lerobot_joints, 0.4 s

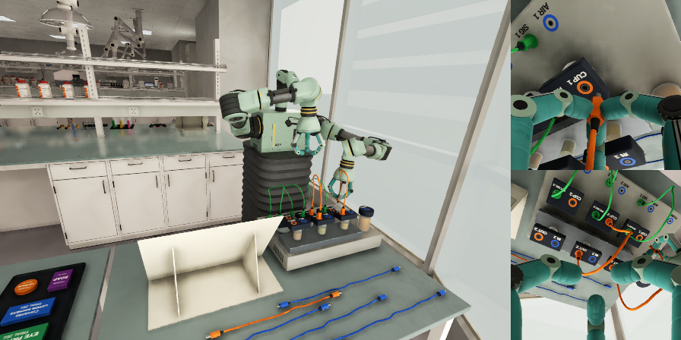R joints 113 28 -85 102 -106 118 128, 446 -86 402, 1 9 -100, 3 100 9, 31, tips 0 -23 133, 20 12 133, -20 12 133. L joints 74 37 -75 118 -137 112 127, 437 114 173, 5 -14 -99, 9 99 -14, 8, tips 0 13 132, 11 -5 132, -9 -5 132. Torso joints 417. Base. Camera 1248 -634 658, -87 36 -33, 37 93 4
{"right_j1.pos": 113.0, "right_j2.pos": 28.4, "right_j3.pos": -85.0, "right_j4.pos": 101.8, "right_j5.pos": -105.9, "right_j6.pos": 118.2, "right_j7.pos": 128.5, "right_grip.pos": 22, "right_thumb_x.pos": 0.0, "right_thumb_y.pos": -22.9, "right_thumb_z.pos": 132.5, "right_index_x.pos": 20.4, "right_index_y.pos": 12.0, "right_index_z.pos": 132.8, "right_middle_x.pos": -20.1, "right_middle_y.pos": 11.8, "right_middle_z.pos": 133.0, "left_j1.pos": 73.9, "left_j2.pos": 36.5, "left_j3.pos": -75.0, "left_j4.pos": 118.3, "left_j5.pos": -137.1, "left_j6.pos": 112.3, "left_j7.pos": 127.3, "left_grip.pos": 6, "left_thumb_x.pos": 0.0, "left_thumb_y.pos": 13.1, "left_thumb_z.pos": 131.9, "left_index_x.pos": 11.3, "left_index_y.pos": -5.5, "left_index_z.pos": 131.9, "left_middle_x.pos": -8.8, "left_middle_y.pos": -4.9, "left_middle_z.pos": 131.5, "t1.pos": 416.6, "forward.pos": 0.0, "left.pos": 0.0, "turn_left.pos": 0.0}

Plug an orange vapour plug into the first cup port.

{"right_j1.pos": 113.0, "right_j2.pos": 28.3, "right_j3.pos": -85.0, "right_j4.pos": 101.8, "right_j5.pos": -105.9, "right_j6.pos": 118.2, "right_j7.pos": 128.6, "right_grip.pos": 21, "right_thumb_x.pos": 0.0, "right_thumb_y.pos": -23.3, "right_thumb_z.pos": 132.6, "right_index_x.pos": 20.3, "right_index_y.pos": 12.0, "right_index_z.pos": 132.9, "right_middle_x.pos": -20.0, "right_middle_y.pos": 11.8, "right_middle_z.pos": 133.0, "left_j1.pos": 72.4, "left_j2.pos": 32.5, "left_j3.pos": -76.2, "left_j4.pos": 116.8, "left_j5.pos": -139.6, "left_j6.pos": 111.6, "left_j7.pos": 129.8, "left_grip.pos": 0, "left_thumb_x.pos": 0.0, "left_thumb_y.pos": 2.1, "left_thumb_z.pos": 124.3, "left_index_x.pos": -5.0, "left_index_y.pos": 2.8, "left_index_z.pos": 119.4, "left_middle_x.pos": 6.9, "left_middle_y.pos": 3.8, "left_middle_z.pos": 118.6, "t1.pos": 416.6, "forward.pos": 0.0, "left.pos": 0.0, "turn_left.pos": 0.0}
